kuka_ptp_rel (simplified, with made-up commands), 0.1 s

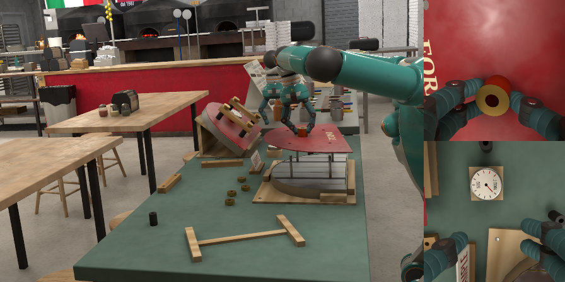R joints 108 61 -70 82 -83 96 38, 573 -211 146, 0 0 -100, -99 -13 0, 52, tips 0 -35 146, 12 34 147, -12 34 147. L joints 123 59 -82 101 -62 93 72, 438 104 179, -18 -1 -98, 98 6 -18, 20, tips 0 21 144, 12 -18 147, -12 -15 146. Torso joints 420. Base. Camera 266 1682 522, 28 -93 -22, -96 -27 -8

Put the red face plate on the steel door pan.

R: PTP_REL {A1 -1.16, A2 0.18, A3 -0.30, A4 -1.63, A5 -0.13, A6 -0.56, A7 -1.69}
R: GRIP(51.9)
L: PTP_REL {A1 -0.85, A2 -2.03, A3 -0.50, A4 -0.61, A5 -0.61, A6 -0.75, A7 0.09}
L: GRIP(5.0)
SET_torso({t1 3.4})
